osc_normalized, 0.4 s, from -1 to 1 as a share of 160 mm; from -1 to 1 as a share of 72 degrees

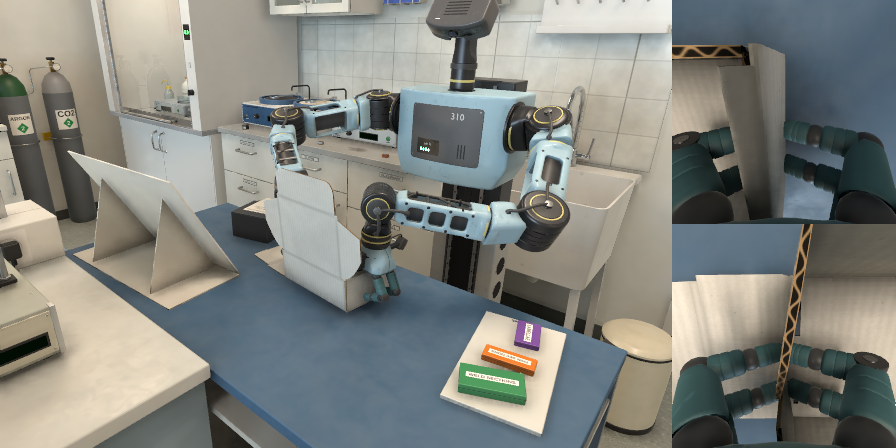R 470 -151 875, -13 1 -99, 12 99 0, 0, tips 19 -7 108, 19 6 107, -19 9 106, -19 -5 105. L 494 70 889, 0 -5 -100, 14 99 -5, 3, tips 19 5 106, 19 -14 106, -19 -14 107, -19 5 106. Base. Camera 1176 582 1407, -69 -62 -38, -67 74 1

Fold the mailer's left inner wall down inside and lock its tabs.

[0.000, 0.000, 0.000, 0.000, 0.000, 0.000, 1.00, 0.000, 0.000, 0.000, 0.000, 0.000, 0.000, 0.000, 0.000, 0.000, 0.000, 0.000, 0.000, -0.001, 0.003, -0.023, 0.000, 0.000, 0.000, 1.00, 0.000, 0.000, 0.000, 0.000, 0.000, 0.000, 0.000, 0.000, 0.000, 0.000, 0.000, 0.000, 0.000, 0.000, 0.000]
